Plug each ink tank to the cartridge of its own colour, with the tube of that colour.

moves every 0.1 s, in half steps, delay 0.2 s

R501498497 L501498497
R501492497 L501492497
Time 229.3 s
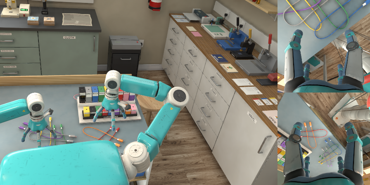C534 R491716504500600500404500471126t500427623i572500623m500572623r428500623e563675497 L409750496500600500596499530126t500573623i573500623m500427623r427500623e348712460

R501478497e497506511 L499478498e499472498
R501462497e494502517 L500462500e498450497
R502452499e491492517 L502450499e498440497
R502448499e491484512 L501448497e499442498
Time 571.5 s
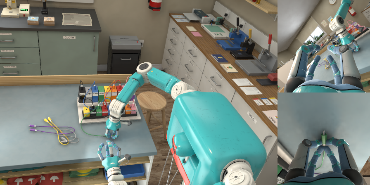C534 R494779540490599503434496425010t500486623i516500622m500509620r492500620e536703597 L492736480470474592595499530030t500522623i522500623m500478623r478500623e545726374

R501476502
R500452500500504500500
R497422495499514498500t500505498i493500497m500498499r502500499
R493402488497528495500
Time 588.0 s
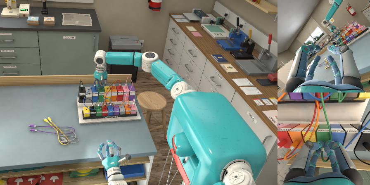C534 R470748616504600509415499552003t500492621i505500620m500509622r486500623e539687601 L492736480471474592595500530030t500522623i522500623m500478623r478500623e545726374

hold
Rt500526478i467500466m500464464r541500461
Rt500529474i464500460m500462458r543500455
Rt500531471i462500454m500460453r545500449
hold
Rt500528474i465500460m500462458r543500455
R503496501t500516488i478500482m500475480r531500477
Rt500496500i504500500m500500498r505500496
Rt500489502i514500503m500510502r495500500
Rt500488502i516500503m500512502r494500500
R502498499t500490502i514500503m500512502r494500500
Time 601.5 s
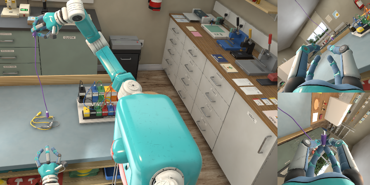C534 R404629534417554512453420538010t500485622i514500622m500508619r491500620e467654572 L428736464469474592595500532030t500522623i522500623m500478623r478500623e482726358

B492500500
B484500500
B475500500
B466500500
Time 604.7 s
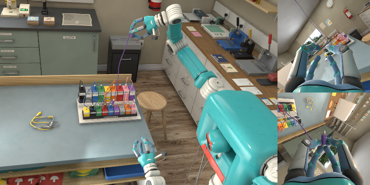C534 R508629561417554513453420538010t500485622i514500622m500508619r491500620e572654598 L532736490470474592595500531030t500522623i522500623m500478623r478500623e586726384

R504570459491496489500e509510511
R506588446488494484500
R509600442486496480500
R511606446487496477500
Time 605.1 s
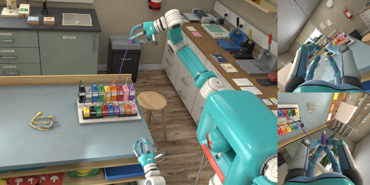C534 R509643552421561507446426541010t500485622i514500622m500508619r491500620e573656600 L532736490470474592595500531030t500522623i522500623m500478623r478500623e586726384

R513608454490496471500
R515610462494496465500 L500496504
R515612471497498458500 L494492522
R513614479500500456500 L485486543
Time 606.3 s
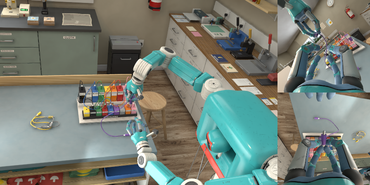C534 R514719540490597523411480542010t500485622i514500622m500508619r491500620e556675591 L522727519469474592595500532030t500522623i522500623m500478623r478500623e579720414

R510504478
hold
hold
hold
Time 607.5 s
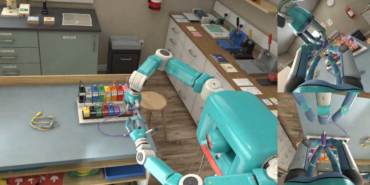C534 R518723532492597523410483541010t500485622i514500622m500508619r491500620e553675586 L521727520469474592595500532030t500522623i522500623m500478623r478500623e579720415

R511504475
R506502487 Lt500497500i496500500m500505500r503500500
R503498494 Lt500496500i495500500r504500500
Lt500496500i495500500m500505500r504500500
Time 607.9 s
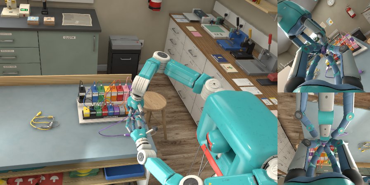C534 R520724526492597522410484540010t500485622i514500622m500508619r491500620e550676582 L522727519468474591594500533029t500521623i521500623m500479623r478500623e579721414

Lt500496500i495500499m500501499r504500500
Lt500496500i495500500m500500499r504500500
Lt500496500i495500500r504500500
Lt500496500i495500500r505500500
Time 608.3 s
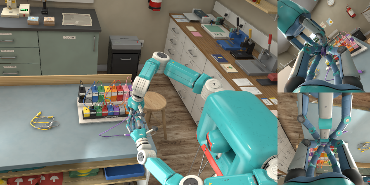C534 R520724526492597522410484540010t500485622i513500622m500508619r491500620e550676582 L521727519468474591594500533022t500516623i516500623m500481623r482500623e579721414

Lt500496500i500500499r505500500
R503498501 Lt500496500i501500499r505500500
Lt500501500r505500500
Lt500501500r505500500
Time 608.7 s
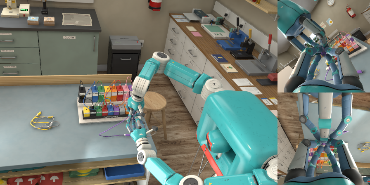C534 R520724526492597522410484540010t500485622i513500622m500508619r491500620e550676582 L522727519468474591594500533018t500512623i514500623m500481623r488500623e579721414

Lt500497499i496500499m500503499r503500498
Lt500492496i490500495m500510496r509500494
Lt500489494i485500492m500514493r514500491
Rm500492496 Lt500492496i488500494m500508496r511500493
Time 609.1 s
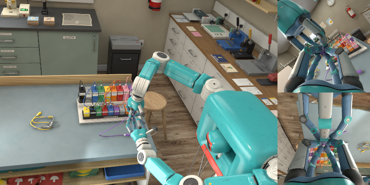C534 R520724526492597522410484540010t500485622i513500622m500508619r491500620e550676582 L522727519468474591594500533016t500512623i515500623m500482623r490500623e579721414

Rt500507497i490500495m500497498r504500498 Lr510500494
Rt500500499i499500499m500505502r496500502 Lm500503499
Rt500496500i505500500m500511503r490500503
Rt500495501i506500501m500512504r489500503 Lt500494497
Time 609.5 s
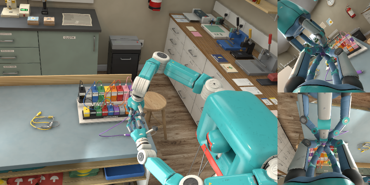C534 R520724526492597522410484540011t500485622i514500623m500509620r490500620e550676582 L522727520468474591594500533008t500510622i514500622m500488620r491500622e579721414

Rt500496501i506500501r490500503
R503498501497500499500t500495501i508500501m500507501r493500501
R501496506483500494500i507500500
R500496512462500485500i507500500
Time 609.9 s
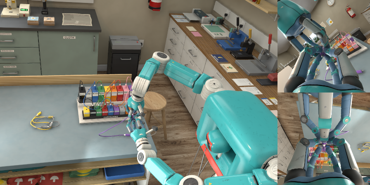C534 R520724526493597522410484540026t500480623i520500623m500520623r480500623e550676582 L521727519468474591594500533008t500509622i514500622m500488620r491500622e579721414

R496498518440502479500i504500500
R494498522425504474500i499500500 Lm500505498r509500495
R496498521420502472500
R496498518418502473500
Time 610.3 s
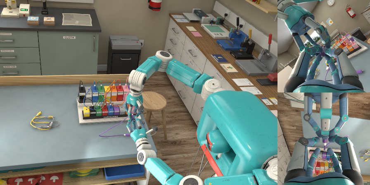C534 R519724528505599489410509542033t500477624i526500623m500523623r477500623e560680596 L522727519468474591594500533008t500509622i514500622m500488620r491500622e579721414

R498502508418502473500
R500506500421502474500i499500500
R502508496421500474500
R505508493426500475500
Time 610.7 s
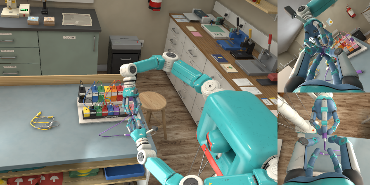C534 R519725529524566429418553522033t500477624i524500623m500523623r477500623e569689604 L522727520468474591594500533008t500509622i514500622m500488620r491500622e579721414

R508508486446500482500e507584492
R510506481466500489500t500505500i496500500m500496500r504500500e505570488
R507502484484500495500t500506500i495500500m500495500r505500500e501540490
Rt500506500i495500500m500495500r505500500 Li488500494m499505497r508500496
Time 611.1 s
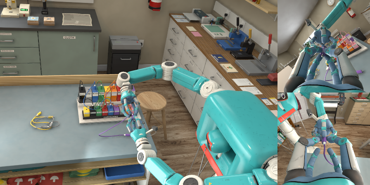C534 R520726527530530410426567497033t500477624i523500623m500523623r477500623e570706603 L521727520468474591594500533008t500509622i514500622m500488620r491500622e579721414

Rt500506500i495500500m500495500r505500500
Rt500506500i495500500m500495500r505500500
Rt500506500i495500500m500495500r505500500
Rt500506500i495500500m500495500r505500500
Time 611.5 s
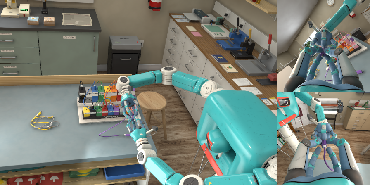C534 R520726525531525408427568494018t500486624i517500623m500517623r483500623e571708603 L522727519468474591594500533008t500509622i513500622m500488620r491500622e579720415

Rt500506500i495500500m500495500r506500500
Rt500501499i499500500m500494500r506500500
Rm500499500r506500500
Rt500504498i496500498m500497498r502500499
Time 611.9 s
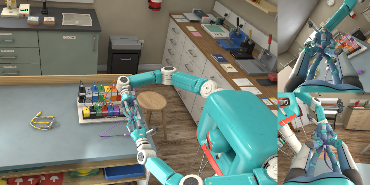C534 R520726525531526408427568494010t500490625i514500624m500513624r489500624e571707603 L522727519468474591594500533008t500509622i513500622m500488620r491500622e579721414

Rt500510496i489500495m500491495r507500495
Rt500512495i485500493m500486493r512500493
Ri486500493m500486493r512500493
Rm500486492 Lm499505498r508500496
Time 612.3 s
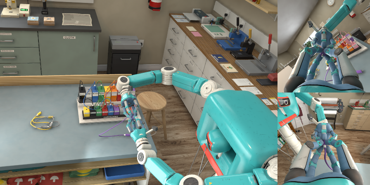C534 R520726525531526408427568494008t500491624i513500624m500512624r490500623e570707603 L521727519468474591594500533008t500509622i513500622m500488620r491500622e579721415

Ri486500493r512500493 Lm499505498
Rm500485492 Lm499505498
Rt500511494 Lm499505497
Ri485500492r513500492 Lm498506497
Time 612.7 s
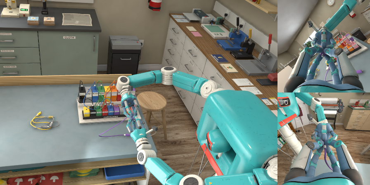C534 R520726525531526408427568494007t500491624i512500623m500512623r491500623e570707603 L521727519468474591594500533008t500509622i513500622m500488620r491500622e579721415

Lm498506497
Rm500484491 Lm498505498
Rt500513493i483500490m500483490r515500491 Lm498505498
Ri482500490m501482490r516500491 L503496501m498505497
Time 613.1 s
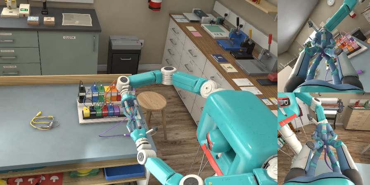C534 R520726525531526408427568494007t500491624i512500623m500512623r491500623e570707603 L521727519468474591594500533008t500509622i513500622m500488620r491500622e579721415

Rm501482489 Lm498506497
Lm498506497
Lm498506497
Lm498506497
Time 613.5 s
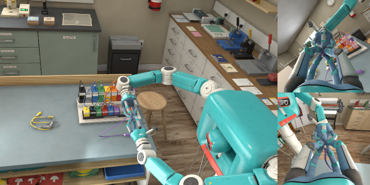C534 R520726525531526408427568494007t500491624i512500623m500512623r491500623e571707603 L522727519468474591594500533008t500509622i513500622m500488620r491500622e579721415

Rt500522485i471500479m501470478r527500479 Lt500497498i494500497m499503498r504500498
R503500501502500499500t500532473i460500460m500459459r539500460 L501496502500502500500t500499500i499500500m500501500r501500500
R499496510t500535466i457500450m500456448r541500450e501512497 Lt500502500i502500500m500499500r499500500
R492484527m500456447e502518496 Lt500503500i503500500m500497500r498500500
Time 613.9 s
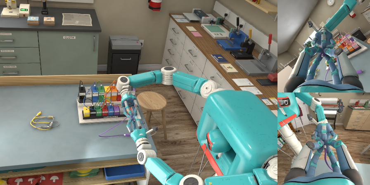C534 R520726525531526408427568495005t500493623i511500623m500512623r492500622e571707603 L521727520469474591595500532009t500510622i513500622m500487620r490500623e579720415

R482478554505500502500t500532468r540500452e499506498 Lt500504500i504500500m500496500r497500499
R474476579516500505500t500532469m500455448 Lt500509500i508500500m500491501r491500499
R468488594533500509500 L506502487t500508500i506500500m500492502r491500500
R468508597553502516500 L513506467t500506500i504500501m500496502r492500501
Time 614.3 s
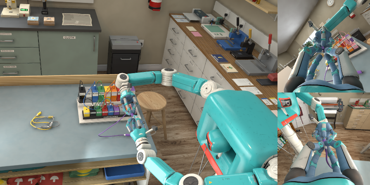C534 R517724534531529409427568497005t500494622i510500622m500512623r493500622e570707603 L522727520469474591595500532016t500514623i516500622m500484620r487500622e579720415

R468524597564504519500 L521516440m500499502
R468528597566504520500 L531524413t500502501
R468528597569504521500 L536526401
R468530597569504521500 L533524405
